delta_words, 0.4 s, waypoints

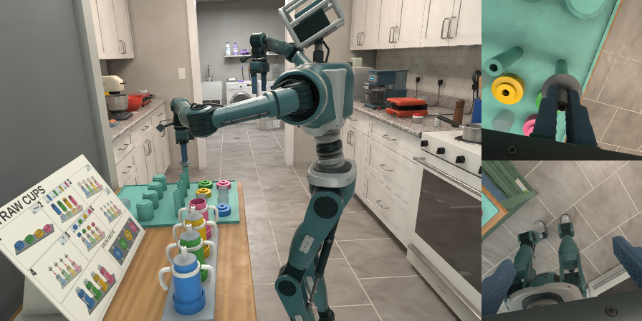R 79 151 1527, 0 100 0, 39 0 92, 110. L -238 385 1274, 0 100 0, -10 0 100, 11. Base. Camera 522, -1 30 95, 100 3 0

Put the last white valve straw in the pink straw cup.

R right 0 L right 2 up 116 near 6 tipaway 0 close 11 B500500500
